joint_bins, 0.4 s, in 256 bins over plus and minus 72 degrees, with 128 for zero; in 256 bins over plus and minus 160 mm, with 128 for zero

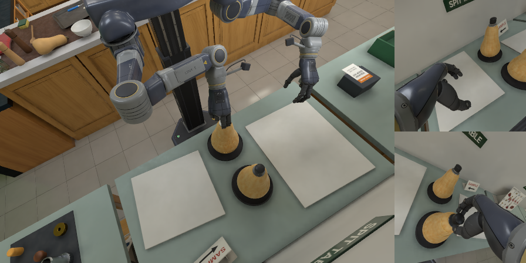R joints 6 97 -96 107 63 -102 121, 416 -1 243, 0 0 -100, 92 -39 0, 33, tips 15 23 124, 24 71 125, 6 71 126, -10 43 56, -22 42 51. L joints 91 70 -85 105 90 -61 5, 440 308 217, -7 -35 -93, -98 18 0, 70, tips 15 -5 124, 24 -89 125, 6 -89 125, -10 -40 66, -21 -39 60. Torso joints 635. Base. Camera 757 -198 866, -48 11 -87, 45 88 -14

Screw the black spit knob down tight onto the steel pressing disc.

144 132 126 141 119 155 95 93 128 127 128 128 129 128 128 128 128 128 127 134 128 126 133 128 128 128 128 128 128 128 185 128 128 128 128 128 128 128 128 128 128 128 128 128 128 128 128 128 128 128
